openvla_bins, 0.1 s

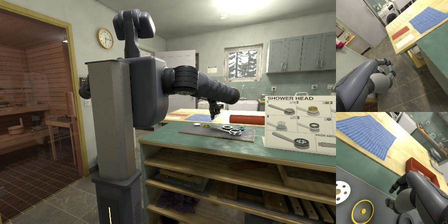R 362 48 1272, 3 99 16, 54 -15 83, 6, tips 15 32 124, 15 61 125, 6 44 75, -10 40 66, -22 39 59. L -284 -178 1254, 3 99 16, -34 16 -92, 0, tips 33 -78 95, 29 -110 122, 5 -40 64, -10 -38 59, -22 -37 55. Base. Camera 345, -3 -99 -16

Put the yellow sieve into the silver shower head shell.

118 131 124 128 132 129 16 128 128 128 128 128 128 128 128 128 128 128 128 128 128 128 128 128 128 128 128 128 0 128 128 128 128 128 128 128 128 128 128 128 128 128 128 128 128 128 128
